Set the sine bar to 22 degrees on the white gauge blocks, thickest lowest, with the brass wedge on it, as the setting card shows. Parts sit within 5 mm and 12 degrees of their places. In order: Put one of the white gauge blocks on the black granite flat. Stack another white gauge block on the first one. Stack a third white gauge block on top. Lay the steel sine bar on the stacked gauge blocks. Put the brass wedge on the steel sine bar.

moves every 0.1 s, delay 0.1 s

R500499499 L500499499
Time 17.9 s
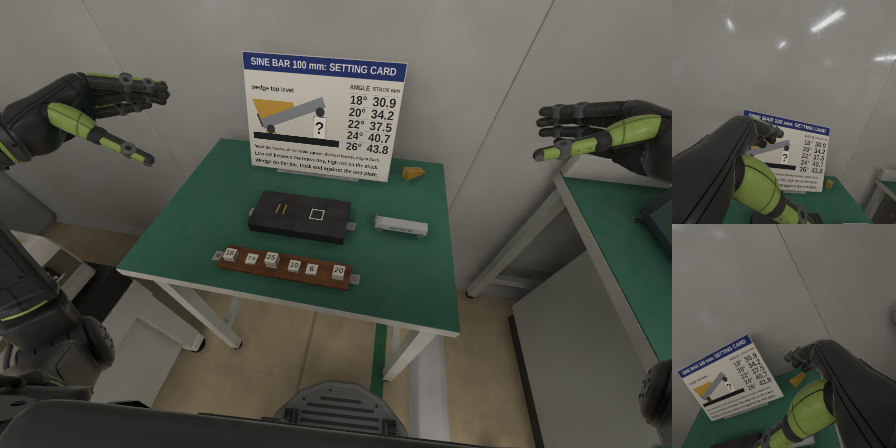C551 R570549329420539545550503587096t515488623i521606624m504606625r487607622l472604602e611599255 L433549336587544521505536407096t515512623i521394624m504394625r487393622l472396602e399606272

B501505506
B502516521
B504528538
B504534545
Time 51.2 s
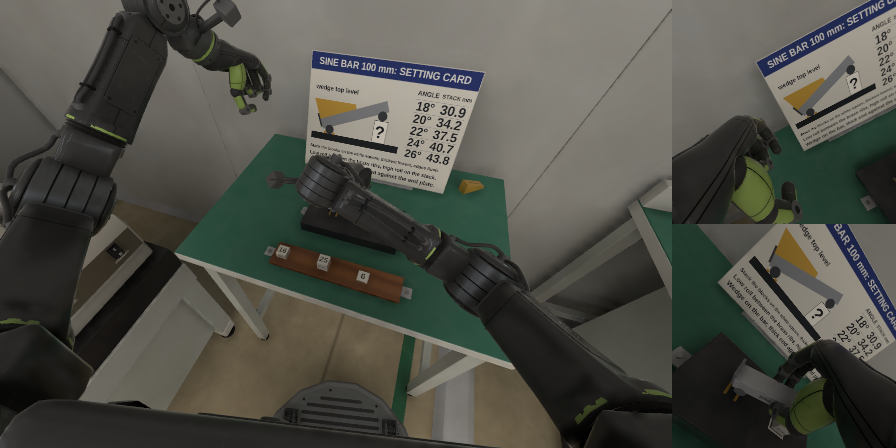C551 R506609356521597514524481595020t515529624i524563625m506563625r490542556l478542551e555594295 L456571386523597491468498405022t516479607i517427607m506457574r490460566l478461560e409562308

R500498499
R500499500499500500500
R500501500497501501500
R500502500497502501500
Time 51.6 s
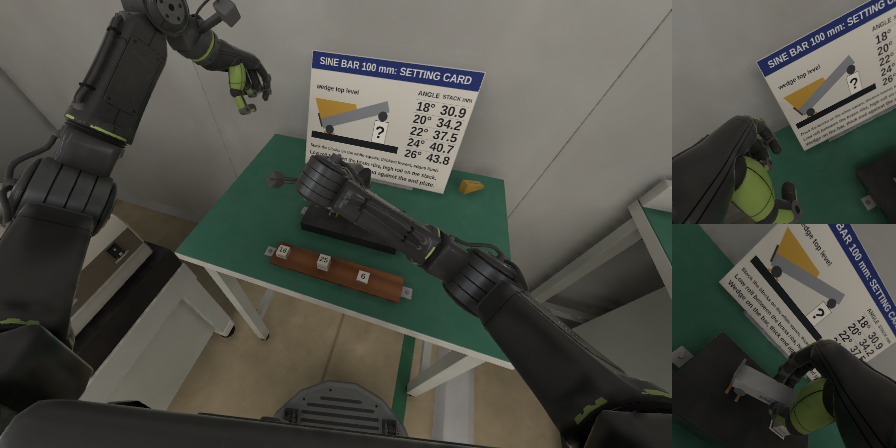C551 R506610357521597512524483595020t515529624i524563625m506563625r490542556l478542551e555594295 L456571386523597491469498405022t516479607i517427607m506457574r490460566l478461560e410562308

R501503500498502501500
R501502500
R501503499t503525491i498488496m500489495r500501499
R501502498500500500500t501509498i499496499m500496499r500501500
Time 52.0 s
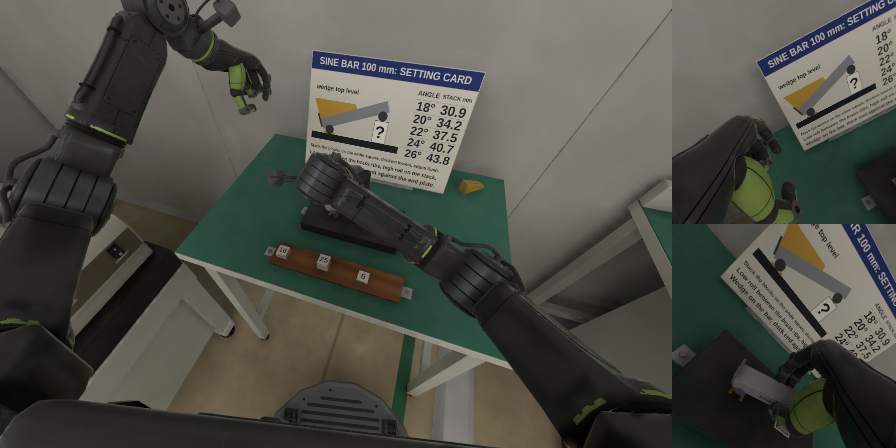C551 R506612357520598509526486595020t515529624i524563625m506563625r490542556l478542551e554594295 L456571386523597491469498405022t516479607i517427607m506457574r490460566l478461560e410562308

Rt500499500i500501500m500501500r500499500
Rt500497500i500503500m500503500r500499500
Rt500495500i500505500m500505500
Rt500491500i500511500m500511500r500500503l501498502
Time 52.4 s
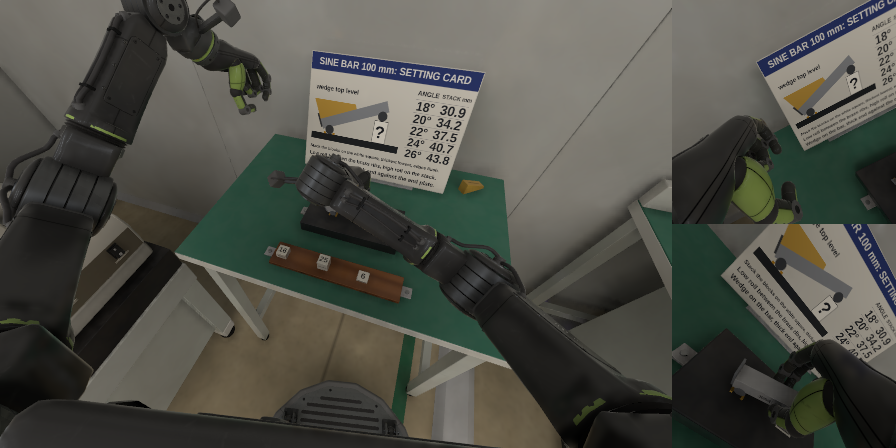C551 R506613357520598509526486595025t515526624i524566625m506565625r490542556l478542551e554594295 L456571386523597491469498405022t516479607i517427607m506457574r490460566l478461560e410562309

Rt500493500i500508500m500508500r500499504l500499503
Rt500496500r500499507l501498505
Rl500499503
R502499499r500500504
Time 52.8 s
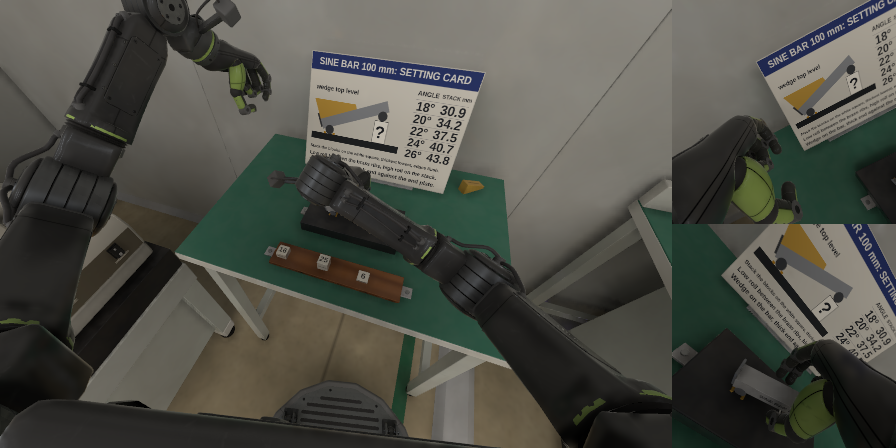C551 R506613357520598509526486595041t515519624i524575625m506574625r490540562l478540555e554594295 L456571386523597491469498405022t516479607i517427607m506457574r490460566l478461560e410562309

R503499499t500501500r500500502l500500502
Rr500500502
hold
Rl501500502
hold
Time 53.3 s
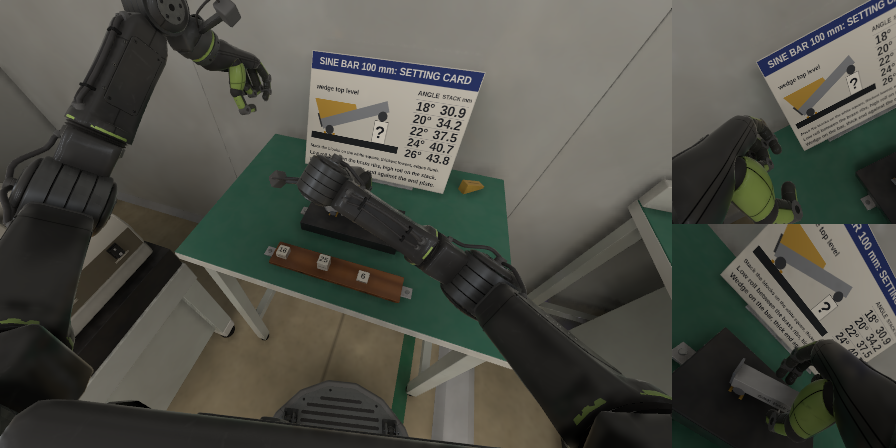C551 R506613357520598509526486595041t515519624i524575625m506574625r490540566l478540558e554594294 L456571386523597491469498405022t516479607i517427607m506457574r490460566l478461560e410562309

R501493499i500499500
R501481499
R502467499
R505457500500499500500
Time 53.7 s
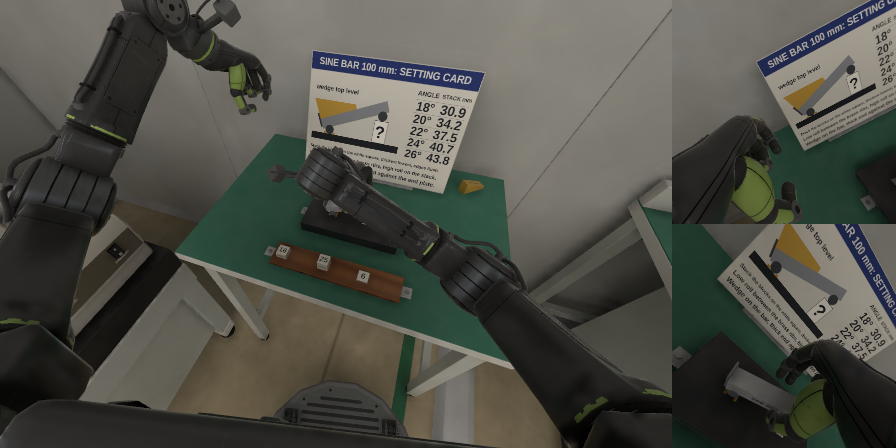C551 R506608357520598509526486595040t515519624i524574625m506574625r490540566l479539559e554593295 L456571386523597491469498405022t516479607i517427607m506457574r490460566l478461560e410562309

R512453503500497501500e507477513
R521453506500495502500e521471514
R532460509500494503500e538469511
R542471512501492505500e552470504
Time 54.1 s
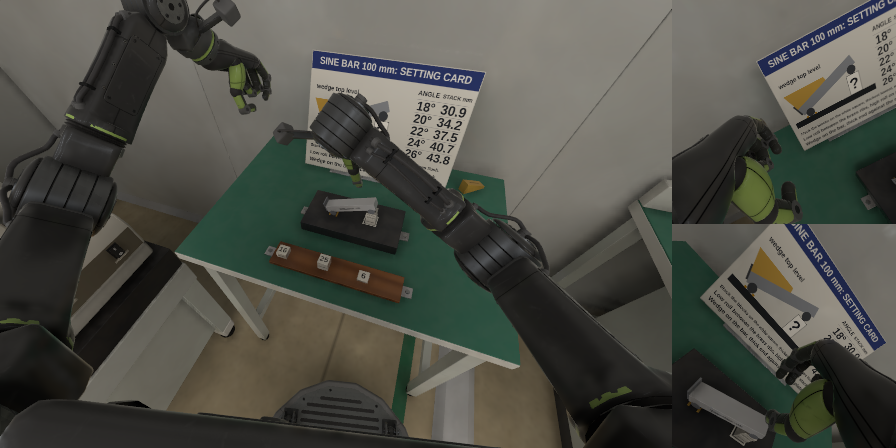C551 R513588359518598510522486597040t515519624i524574625m506574625r490540566l479539559e558583301 L456571386523597491469498405022t516479607i517427607m506457574r490460566l478461560e410562309

R548483514501490506500e558481494
R551491515500489506500e552494486
R552497515500489505500e545502482
R552499516501489505500
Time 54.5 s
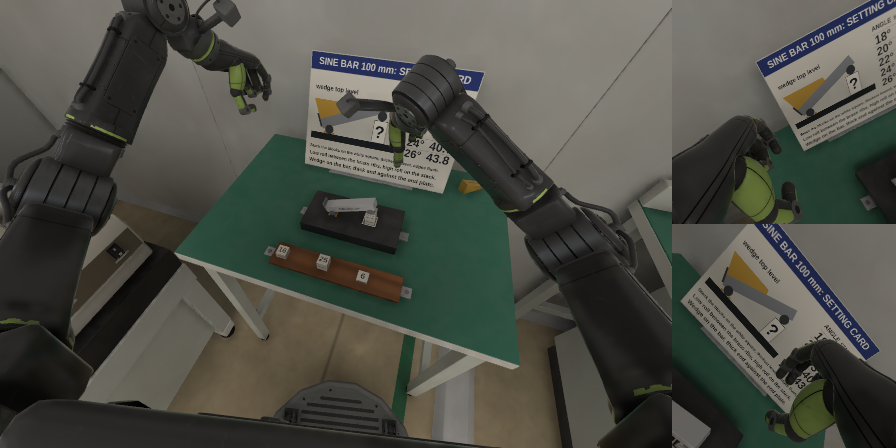C551 R533582366509599513508487599040t515519624i524574625m506574625r490540566l479539559e580575299 L456571386523597491469498405022t516479607i517427607m506457574r490460566l478461560e409562309

R551500516501489506500e533508479
R552499516501488506500e528506480
R552500516501489506500
R552499516501489506500
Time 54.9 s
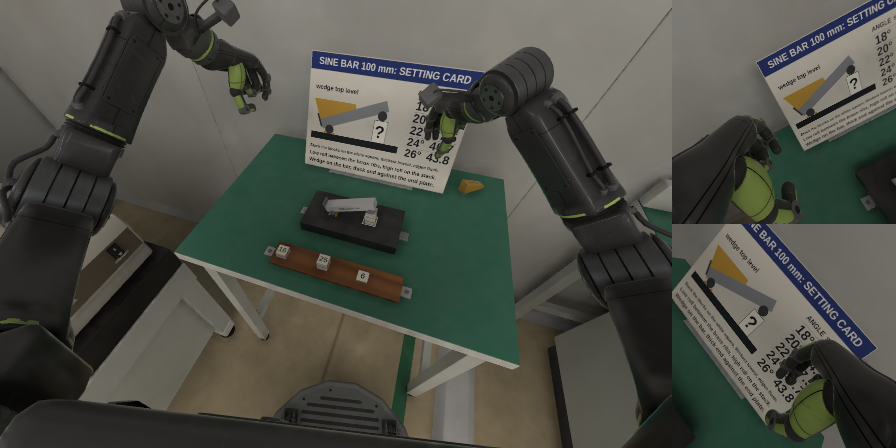C551 R554582373498599514492486599040t515519624i524574625m506574625r490540566l479539559e595577290 L456571386523597491469498405022t516479607i517427607m506457574r490460566l478461560e409562309

R551500516501489505500
R551502516502489505500
R549508516502489505500
R546518514501490505500
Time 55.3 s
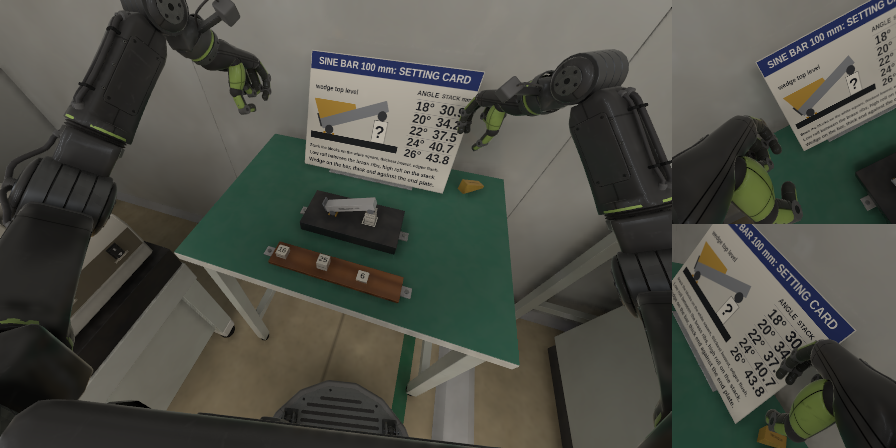C551 R576583381488598515477483596040t515519624i524574625m506574625r490540566l479539559e602575286 L456571386523597491469498405022t516479607i517427607m506457574r490460566l478461560e409562309

R537530512501492504500
R528540509501494503500
R518546505501496501500
R510546502501498500500
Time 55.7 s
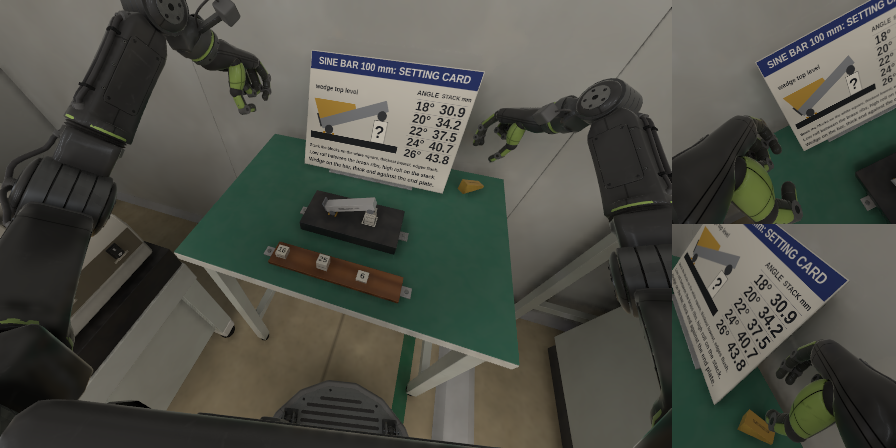C551 R591598386480597513467481592040t515519624i524574625m506574625r490540566l479539559e601575286 L456571386523597491469498405022t516479607i517427607m506457574r490460566l478461560e409562309

R504542500
R501533499
R499521499
R499508499
